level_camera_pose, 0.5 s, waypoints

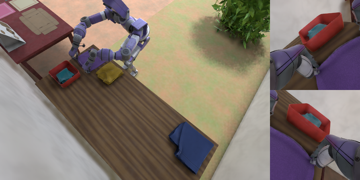R -552 1180 937, 0 100 0, -67 0 -75, 0, tips 16 36 124, 22 50 125, 8 49 125, -12 47 122. L -406 1180 790, 0 100 1, 75 0 66, 0, tips 15 -36 124, 21 -49 125, 4 -49 125, -12 -47 121. Base. Camera 1196, 5 89 44, 100 -6 0
R362795484500600500433500425000t500500500i500500500m500500500r500500500 L399795448500600501575500566000t500500500i500500500m500500500r500500500 B500500500

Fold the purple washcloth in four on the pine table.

R363791485500600500433500425000t503535483i497480490m497490495 L399791448500600499576501566000t504467484i497521489m501509495
